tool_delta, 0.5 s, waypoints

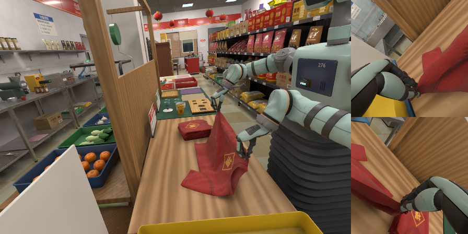R 189 306 811, 0 100 0, -100 0 -3, 0, tips 14 34 106, 19 45 106, 3 43 106. L 202 351 472, 0 100 0, 100 0 4, 0, tips 13 -30 106, 19 -42 106, 3 -43 106. Base. Camera 1333, -4 37 93, 99 10 0

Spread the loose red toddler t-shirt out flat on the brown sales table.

R501492475500500500500t506547468i495468480m501484489 L499507474500500500500t502475490i496515493m501508496 B500500500
